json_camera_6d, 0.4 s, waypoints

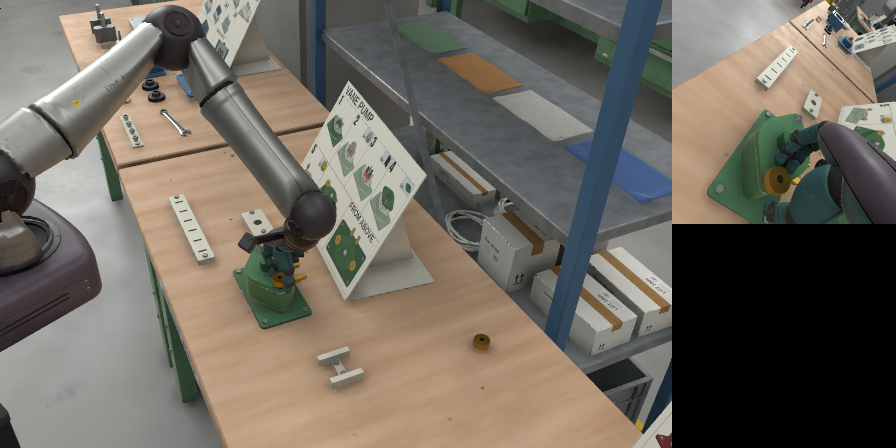R -100 100 1298, 1 81 58, -45 -52 73, 36, tips 15 20 125, 24 72 125, 5 71 125, -10 40 66, -21 39 60. Base. Camera 927, 1 -81 -59
{"arm": {"position": [-0.100, 0.100, 1.298], "rotation": [-0.895, 0.265, -0.359, -0.446, -0.522, 0.728], "gripper": 0.036, "thumb": [0.015, 0.020, 0.125], "index": [0.024, 0.072, 0.125], "middle": [0.005, 0.071, 0.125], "ring": [-0.010, 0.040, 0.066], "little": [-0.021, 0.039, 0.060]}, "base": [0.000, 0.000, 0.000]}

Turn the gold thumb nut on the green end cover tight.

{"arm": {"position": [-0.104, 0.101, 1.297], "rotation": [-0.088, 0.583, -0.808, -0.996, -0.056, 0.069], "gripper": 0.037, "thumb": [0.015, 0.020, 0.124], "index": [0.024, 0.073, 0.125], "middle": [0.006, 0.073, 0.126], "ring": [-0.010, 0.040, 0.066], "little": [-0.022, 0.039, 0.060]}, "base": [0.000, 0.000, 0.000]}
